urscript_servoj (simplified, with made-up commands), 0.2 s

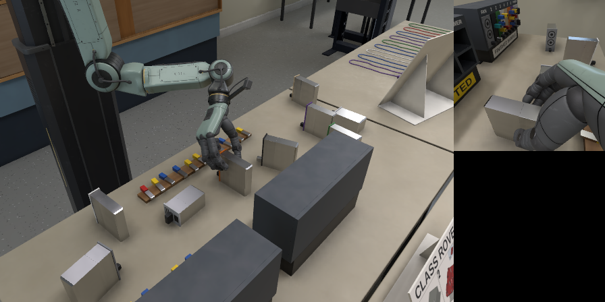R joints -48 0 95 -50 -98 140, 489 172 89, 57 4 -82, 7 -100 1, 44, tips 20 25 149, 30 87 150, 8 88 149, -14 48 80. Torso joints 767. Base. Camera 1099 -402 754, -59 54 -60, 68 73 0
servoj([-0.8441, -0.0001, 1.6535, -0.8656, -1.7184, 2.4439])
rq_move(159)
set_thumb([0.020, 0.025, 0.149])
set_index([0.030, 0.087, 0.150])
set_middle([0.008, 0.088, 0.149])
set_ring([-0.014, 0.048, 0.080])
set_torso([0.767])
set_base([0.000, 0.000, 0.0000])

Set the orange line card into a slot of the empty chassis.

rq_move(173)
set_thumb([0.020, 0.028, 0.149])
set_index([0.031, 0.083, 0.150])
set_middle([0.008, 0.084, 0.149])
